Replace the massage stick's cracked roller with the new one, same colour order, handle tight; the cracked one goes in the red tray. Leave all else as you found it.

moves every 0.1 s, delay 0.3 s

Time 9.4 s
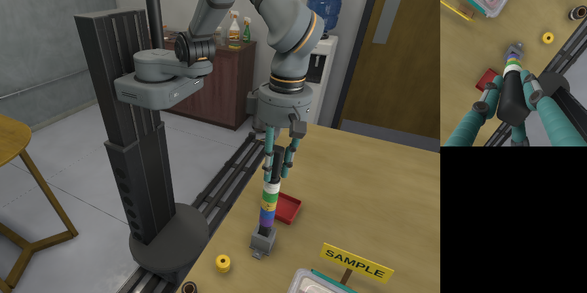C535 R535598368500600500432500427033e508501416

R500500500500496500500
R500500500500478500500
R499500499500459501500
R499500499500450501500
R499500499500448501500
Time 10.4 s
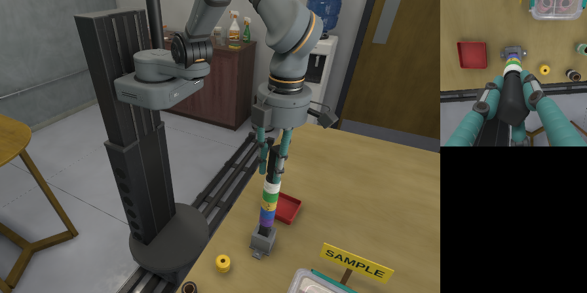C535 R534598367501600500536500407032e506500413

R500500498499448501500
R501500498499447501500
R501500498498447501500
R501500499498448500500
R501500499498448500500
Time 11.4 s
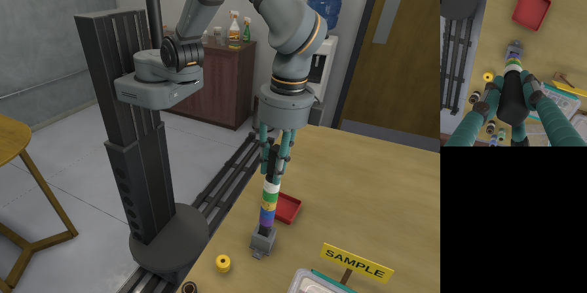C535 R535598367500600501572500569032e503499409

R501500500499448499500
R501500500499448499500
R501500501499448499500
R501500501499447500500
R501501501499448500500
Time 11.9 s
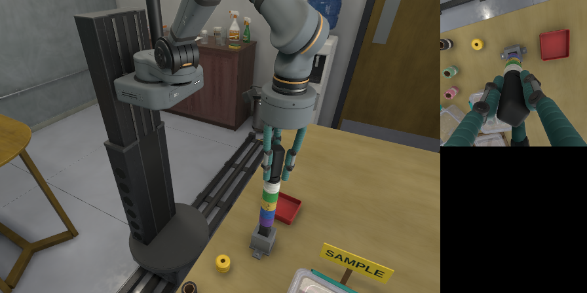C535 R536598367499600501473499596032e502498407

R500501501499448499500
R500500500500448499500
R500500500500448500500
R501501500499451500500
R500500501499469499500
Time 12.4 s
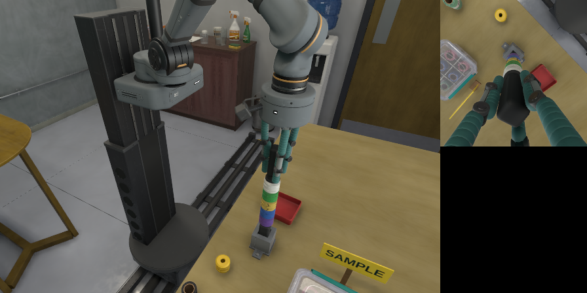C535 R535598368499600500405499530032e500498406

hold
hold
hold
hold
R501501499500500499517
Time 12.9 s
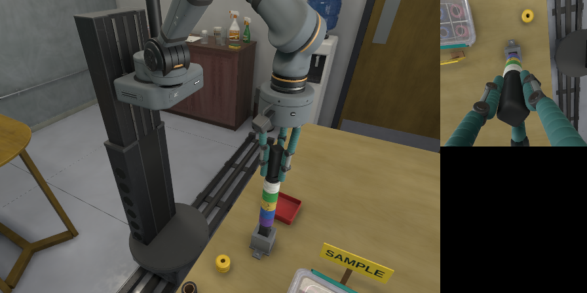C535 R535598368499600500400499494032e498498406

hold
R500500500
hold
hold
hold
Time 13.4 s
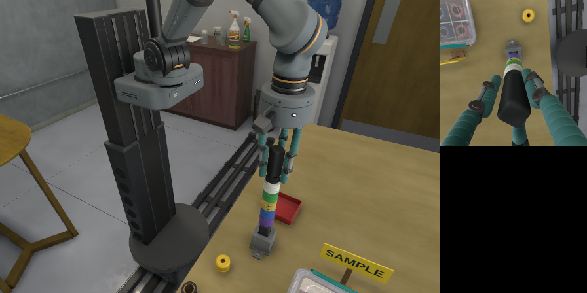C535 R536598368500600500400500494049e498498406

R500501500500504500500
R500500499500523500500
R500500500500543500500
R500500500500552500500
R500500500500554499500
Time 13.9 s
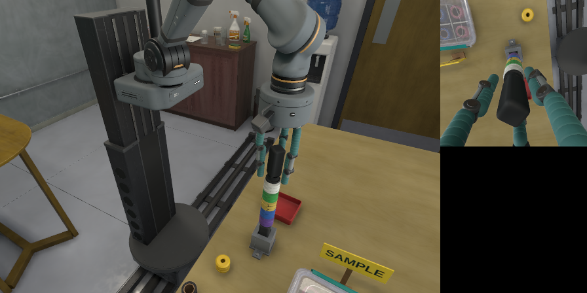C535 R535598368500600500400500508049e499498406

R500500499500554499500
R500500499500555500500
R500500500500555500500
R500500500500554499500
R500500500500554499500
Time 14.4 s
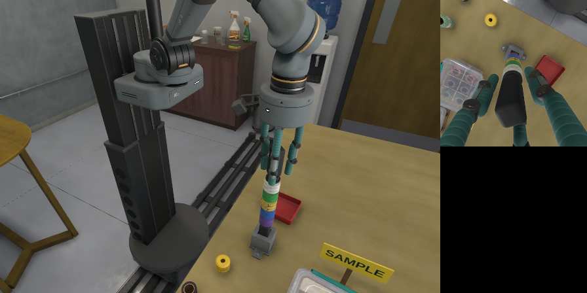C535 R536598368500600500463500593049e501498408

R500500500500555500500
R500500500500555500500
R501500500500554499500
R500500499500554499500
R499500499500555499500
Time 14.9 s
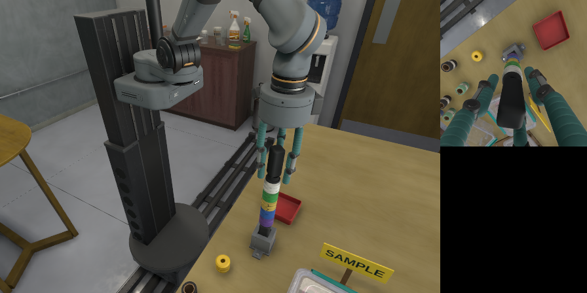C535 R536598368500600500553500585049e503498409

R500500500500554500500
R501500500500554500500
R501500500500555499500
R500500500500554499500
R499500499500554500500
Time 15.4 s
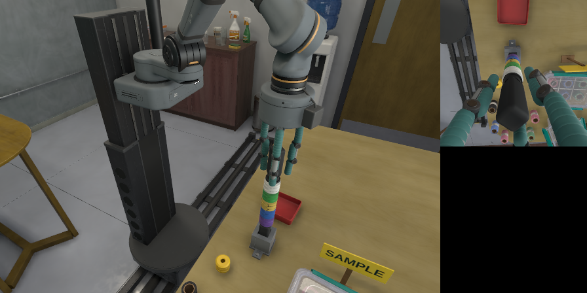C535 R536598367500600500600500499049e505499411

R500500499500554500500
R501500500500554500500
R500500500500555500500
R499500499500555499500
R500500499500554499500
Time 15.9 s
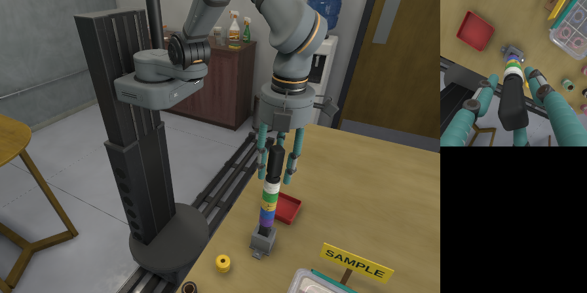C535 R536598367500600500551500414049e507500413

R500500500500554500500
R500500500500555500500
R500500500500555500500
R500500500500550500500
R500500500500531500500
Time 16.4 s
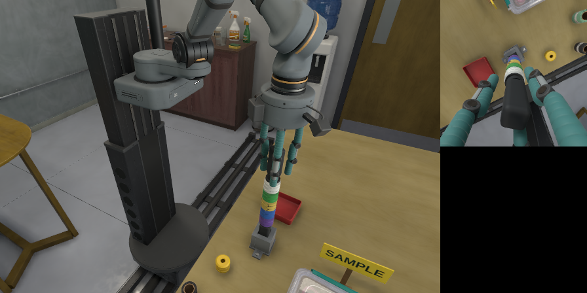C535 R536598367500600500452500412049e508502414

R500500500500511500500
hold
R500500500500500500478
hold
hold
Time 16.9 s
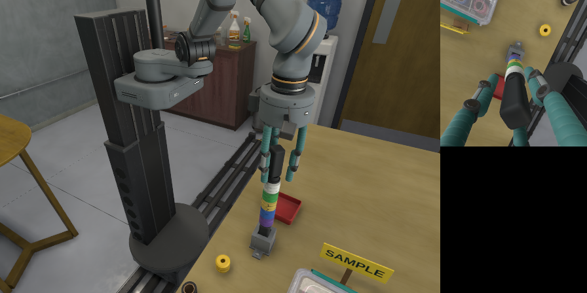C535 R536598367500600500417500445049e509503415

hold
hold
hold
R500500500500496500500
R500500500500477501500
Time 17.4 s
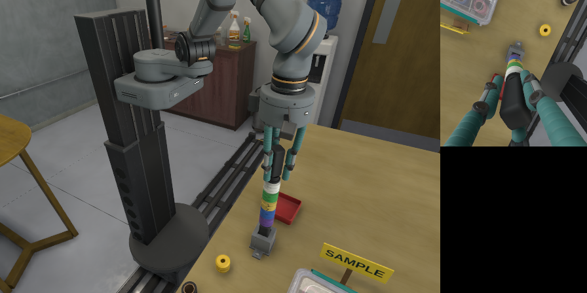C535 R536598367500600500417500445033e509503415

R501500501499457501500
R500500501499447501500
R500500501500445501500
R499500500500445501500
R499500500499445500500
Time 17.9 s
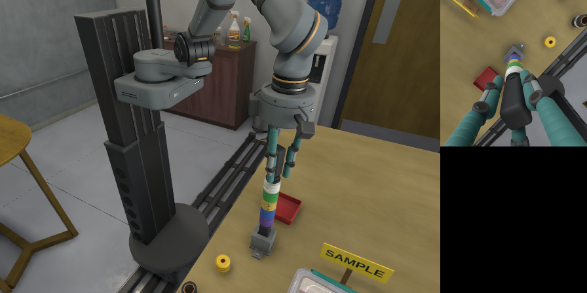C535 R536598368500600500457500410033e509502415

R499500501499446500500
R499500501499445500500
R499500500500445500500
R499500499500446501500
R499500499499446500500
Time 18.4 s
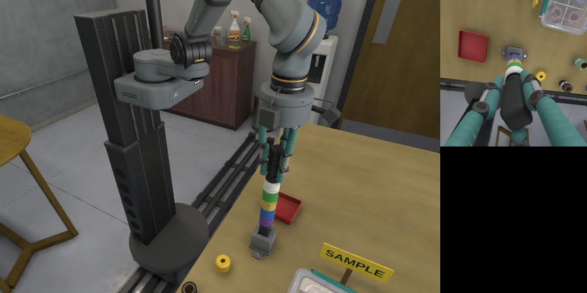C535 R535598368500600500564500423033e507499413

R499500500499445500500
R499500499499445501500
R499500499500446501500
R499500498500446501500
R499500498499446501500
